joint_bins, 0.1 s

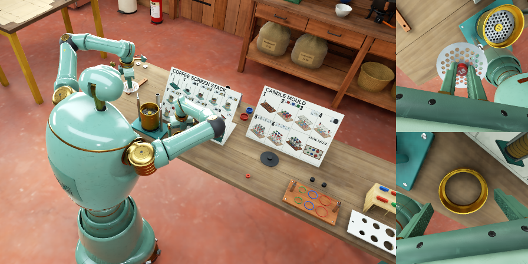R joints 111 25 -114 104 -109 82 -5, 472 -95 62, 0 0 -100, 85 -53 0, 110. L joints 129 51 -98 121 150 -115 74, 413 211 256, 1 1 -100, -56 -83 -1, 19. Torso joints 258. Base. Camera -372 -812 1290, 55 39 -74, 64 -77 7

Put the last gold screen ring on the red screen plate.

128 128 128 128 128 128 128 255 129 113 130 120 130 131 131 0 128 128 128 128
